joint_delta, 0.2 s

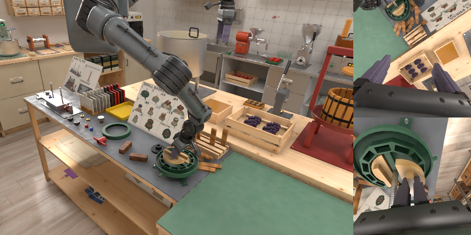R joints 63 39 -115 85 -48 8 -2, 336 -201 133, -30 29 -91, -70 -72 0, 13. L joints 128 -2 -122 69 -74 47 157, 546 8 637, 0 0 -100, 0 100 0, 94. Torso joints 747. Base. Camera 226 -1131 817, 10 88 -46, 99 -9 5

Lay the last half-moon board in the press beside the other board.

R496481496477507508501487 B500500500
